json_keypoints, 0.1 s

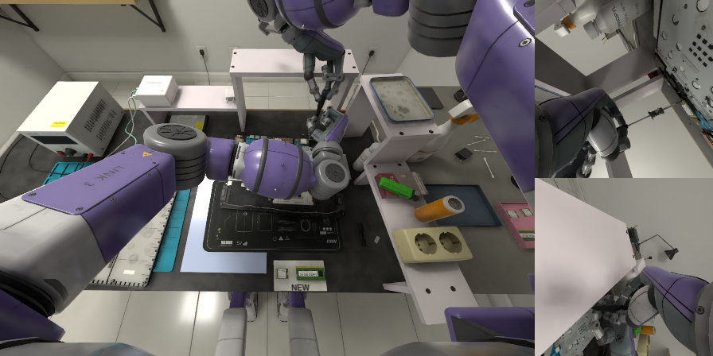R 544 -136 205, -53 -18 -83, 30 -95 1, 7, tips 15 35 124, 24 57 126, 6 58 125, -10 40 63. L 549 -135 137, 90 43 -11, -44 89 -9, 0, tips 17 -38 106, 19 -55 109, 7 -45 63, -10 -43 56. Base. Head 0 63. Camera 164 0 501, 46 0 -89, 0 -100 0
{"right": {"points": [608.5, -115.0, 304.0, 540.3, -123.2, 204.6, 548.5, -149.3, 204.9], "thumb": [14.8, 35.3, 123.6], "index": [23.6, 57.0, 125.5], "middle": [5.7, 58.4, 124.8], "ring": [-10.4, 40.3, 62.8]}, "left": {"points": [442.1, -186.6, 150.8, 545.1, -125.8, 136.6, 553.9, -143.7, 138.3], "thumb": [16.6, -38.1, 106.2], "index": [18.7, -55.4, 108.6], "middle": [6.8, -44.7, 62.8], "ring": [-10.2, -43.0, 56.3]}, "base": [0.0, 0.0, 0.000], "head": [-0.001, 1.099]}

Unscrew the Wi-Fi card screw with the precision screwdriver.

{"right": {"points": [608.6, -115.1, 302.9, 541.3, -126.7, 203.7, 547.3, -145.8, 203.9], "thumb": [16.8, 51.3, 118.6], "index": [21.9, 47.6, 122.7], "middle": [5.3, 51.1, 122.2], "ring": [-10.4, 40.3, 60.7]}, "left": {"points": [442.6, -186.8, 149.7, 545.5, -125.9, 135.7, 554.4, -143.9, 137.4], "thumb": [19.6, -52.0, 98.2], "index": [21.7, -41.4, 99.6], "middle": [6.8, -44.8, 62.7], "ring": [-10.1, -43.1, 56.2]}, "head": [-0.002, 1.097]}
